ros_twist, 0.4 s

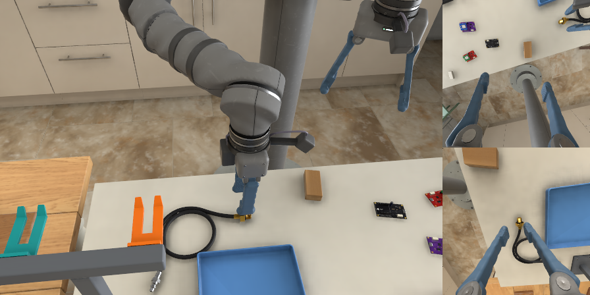R 628 -51 65, -1 -1 -100, 95 30 -1, 36. L 470 145 219, 0 0 -100, -20 -98 0, 124. Camera 1029 -25 622, -68 -12 -72, -17 99 0

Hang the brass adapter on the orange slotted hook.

right_twist: {linear: {x: 0.004, y: 0.032, z: -0.015}, angular: {x: 0.00, y: 0.00, z: -0.10}}
right_gripper: {position: 0.036}
left_twist: {linear: {x: 0.000, y: 0.000, z: 0.000}, angular: {x: 0.00, y: 0.00, z: 0.00}}
left_gripper: {position: 0.124}
